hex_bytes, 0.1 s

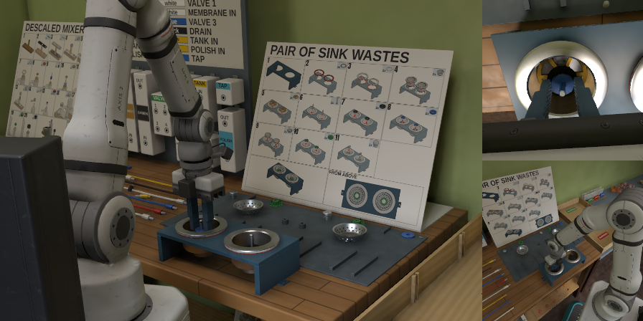R -114 546 1318, 0 100 0, 77 0 -63, 29. Camera 618, -1 29 96, 100 5 0

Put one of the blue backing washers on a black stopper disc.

7FD7FF81C800800800C98
